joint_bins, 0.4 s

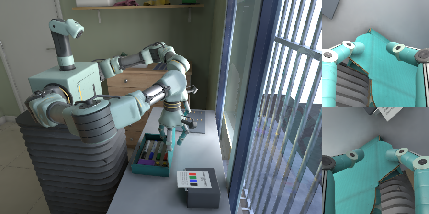R joints 104 37 -94 97 -116 114 -3, 509 -188 165, 0 0 -100, -90 -43 0, 39, tips 0 -28 146, 24 14 146, -24 14 146. L joints 107 14 -99 87 -106 105 11, 513 28 164, 0 1 -100, 90 -44 0, 40, tips 0 28 147, 24 -14 146, -24 -14 147. Torso joints 263. Base. Camera 573 -820 626, -14 89 -44, 99 15 -2

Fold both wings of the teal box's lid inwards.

126 129 132 131 124 132 164 71 128 128 128 128 128 128 128 128 128 127 129 130 129 126 131 163 72 128 128 128 128 128 128 127 128 128 128 128 128 128
